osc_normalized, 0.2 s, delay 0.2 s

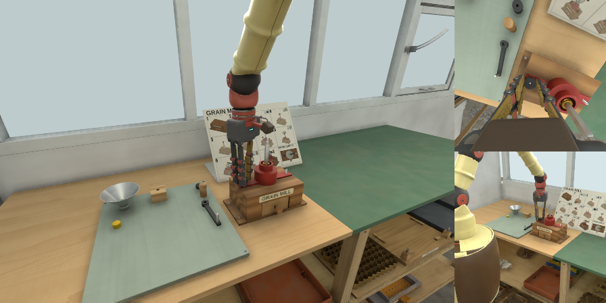R 613 -256 112, -1 0 -100, 5 -100 -1, 27. Base. Camera 231 163 428, 68 -63 -38, -69 -73 -2

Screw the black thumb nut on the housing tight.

[0.001, 0.003, -0.001, -0.006, 0.000, -0.647, 0.70, 0.000, 0.000, 0.000]
